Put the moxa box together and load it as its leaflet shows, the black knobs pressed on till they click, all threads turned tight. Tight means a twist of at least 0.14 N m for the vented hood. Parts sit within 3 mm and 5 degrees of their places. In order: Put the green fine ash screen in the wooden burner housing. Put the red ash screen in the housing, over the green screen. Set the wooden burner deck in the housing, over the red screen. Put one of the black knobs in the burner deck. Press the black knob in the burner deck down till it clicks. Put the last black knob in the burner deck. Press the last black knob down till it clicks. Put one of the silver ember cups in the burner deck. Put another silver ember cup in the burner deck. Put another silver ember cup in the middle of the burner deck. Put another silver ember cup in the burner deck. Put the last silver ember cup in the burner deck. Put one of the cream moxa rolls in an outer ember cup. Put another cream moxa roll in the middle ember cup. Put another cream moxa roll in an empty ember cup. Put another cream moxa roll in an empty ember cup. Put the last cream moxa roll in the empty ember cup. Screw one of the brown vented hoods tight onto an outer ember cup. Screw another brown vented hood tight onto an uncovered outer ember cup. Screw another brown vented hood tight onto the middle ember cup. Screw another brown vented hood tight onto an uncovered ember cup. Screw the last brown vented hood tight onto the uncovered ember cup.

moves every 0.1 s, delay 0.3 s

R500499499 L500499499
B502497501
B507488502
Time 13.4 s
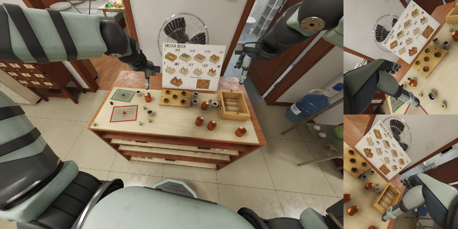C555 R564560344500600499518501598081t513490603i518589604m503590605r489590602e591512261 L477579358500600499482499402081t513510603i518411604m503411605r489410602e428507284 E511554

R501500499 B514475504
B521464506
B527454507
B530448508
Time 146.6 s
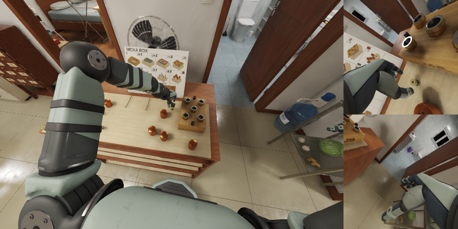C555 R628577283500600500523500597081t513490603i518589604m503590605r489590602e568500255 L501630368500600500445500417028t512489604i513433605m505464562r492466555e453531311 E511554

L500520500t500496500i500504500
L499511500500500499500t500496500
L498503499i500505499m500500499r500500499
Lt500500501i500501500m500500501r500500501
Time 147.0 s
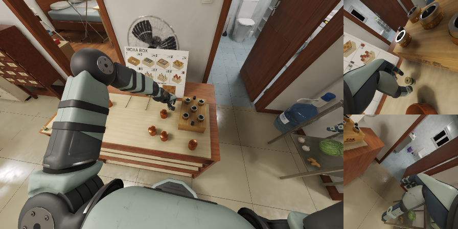C555 R628577283500600500523500597081t513490603i518589604m503590605r489590602e568500255 L501639368500600500445500417018t513483604i513440605m505464562r492466555e454537314 E511554

Lt500499500i500502500m500500501r500500501
hold
L500500499t500495500i500504500
Lt500495500i500505500
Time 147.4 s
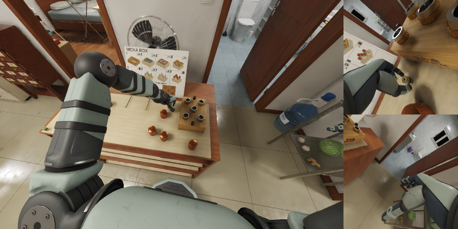C555 R628577283500600500523500597081t513490603i518589604m503590605r489590602e568500255 L501639368500600500445500417015t513481605i513442605m506464563r492466556e454538314 E511554

L500499499t500495500i500505500
Lt500495500i500505500
Lt500495500i501505500
Lt500499499i500502499
Lt500497499i500503499m500500498r500500498
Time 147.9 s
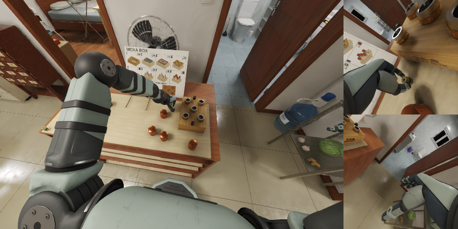C555 R628577283500600500523500597081t513490603i518589604m503590605r489590602e568500255 L502640368500600500445500417008t513476605i513447605m506464563r492466556e454538314 E511554

L499498499
L499489499t500495499i500504499m500500498r500500498
L501477499m500500498r500500498
L509465499
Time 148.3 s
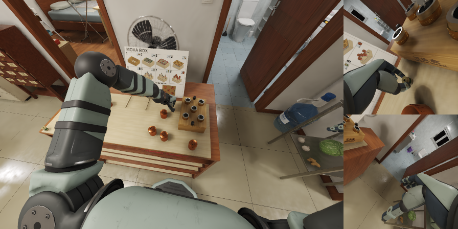C555 R628577283500600500523500597081t513490603i518589604m503590605r489590602e568500255 L502639368500600500445500417006t513475605i513448605m506464562r492466555e454538314 E511554

L517458498
L523455497e509479487
L527457497e512483487
L534466497
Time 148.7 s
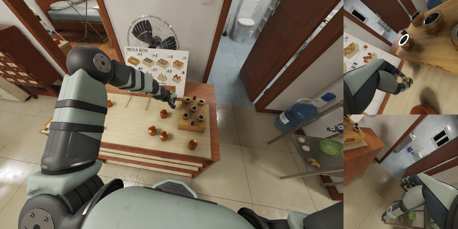C555 R628577282500600500523500597081t513490603i518589604m503590605r489590602e568500255 L504629368500600500445500417006t512474605i513448605m506464560r492466553e455530310 E511554

L541476497
L547487497
L550495497
L549500496500501500500
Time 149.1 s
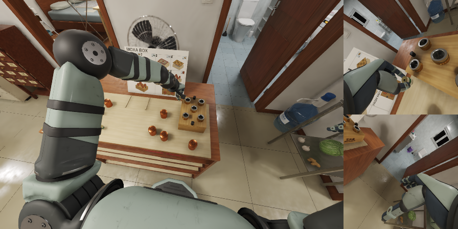C555 R628577283500600500523500597081t513490603i518589604m503590605r489590602e568500255 L517613367500600500445500417006t512474605i513448605m506464560r492466553e463524305 E511554

L545500496
L533503497
L520505498t501496499
L508504499
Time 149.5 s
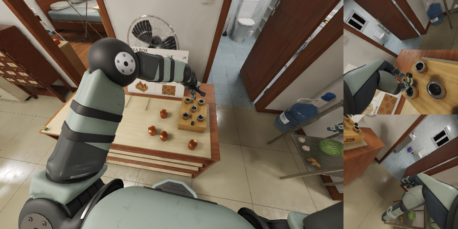C555 R628577283500600500523500597081t513490603i518589604m503590605r489590602e568500255 L537611366500600500444500417006t512474605i513448605m506464560r492466553e477530304 E511554

hold
hold
hold
L499504500500500499500
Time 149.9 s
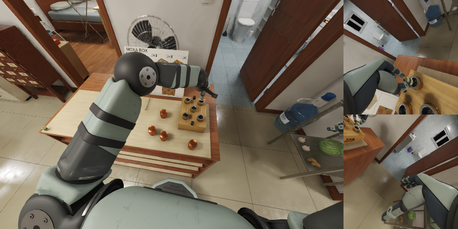C555 R628577283500600500523500597081t513490603i518589604m503590605r489590602e567500255 L545613366500600500444500417006t513474604i513448605m506464560r492466553e482533303 E511554

L499509500499500498500
L499511500
L498511500
L498510499
